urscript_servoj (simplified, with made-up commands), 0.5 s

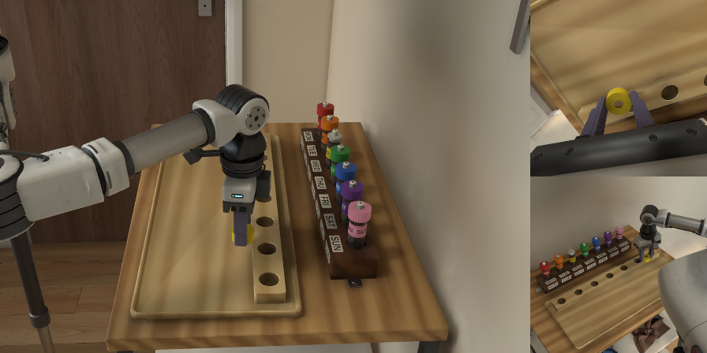R joints 56 94 -84 110 -84 94 -135, 711 -9 78, 1 0 -100, -15 99 0, 37. Torso joints 601. Base. Camera 939 -804 696, -20 83 -53, 97 25 2
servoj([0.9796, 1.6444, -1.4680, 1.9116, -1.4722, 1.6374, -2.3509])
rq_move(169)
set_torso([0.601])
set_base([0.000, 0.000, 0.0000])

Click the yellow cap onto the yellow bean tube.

servoj([0.6890, 1.7178, -1.4373, 1.7229, -1.4094, 1.6751, -2.2389])
rq_move(253)
set_base([0.000, 0.000, 0.0001])
